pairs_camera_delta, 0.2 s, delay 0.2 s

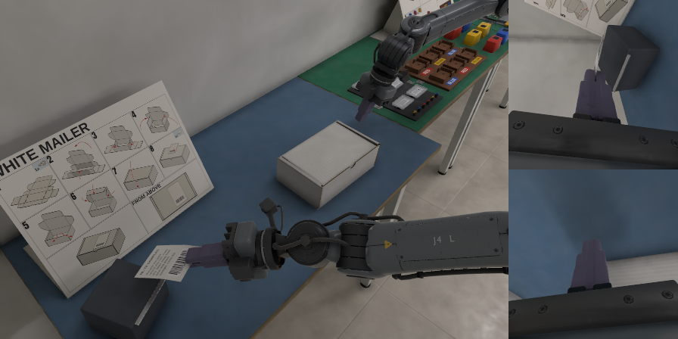R 314 -156 1190, -24 71 67, 56 66 -50, 0. L -104 153 709, -94 17 30, 31 77 55, 0. Base. Camera 1563, 0 -73 -68

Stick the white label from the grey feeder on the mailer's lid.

R: position x=-2 y=+10 z=-77 rotation rx=-3.8 ry=+6.7 rz=+5.7 | L: position x=+63 y=-46 z=+50 rotation rx=+0.6 ry=+2.6 rz=+3.8 grip=-1 | base forward=+0 left=+0 turn_left=+0.0
